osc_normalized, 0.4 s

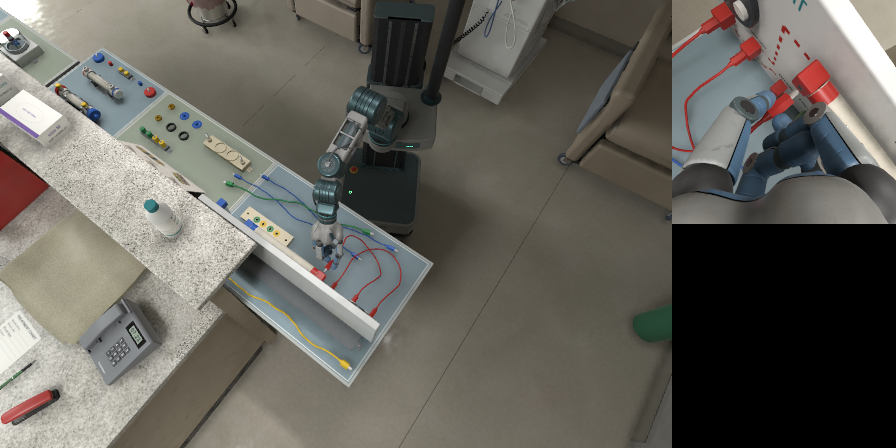R 758 -158 996, 56 4 -83, -29 -93 -24, 3, tips 0 -27 166, -17 0 124, 0 -5 144, 23 0 95. Base. Camera 1176 -28 2247, -40 -9 -91, -15 99 -3

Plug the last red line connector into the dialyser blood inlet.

[0.042, -0.019, -0.001, 0.000, 0.000, 0.000, 1.00, 0.000, 0.000, 0.000, 0.000, 0.000, 0.000, 0.000, 0.000, 0.000, 0.000, 0.000, 0.000, 0.000, 0.000, 0.000]
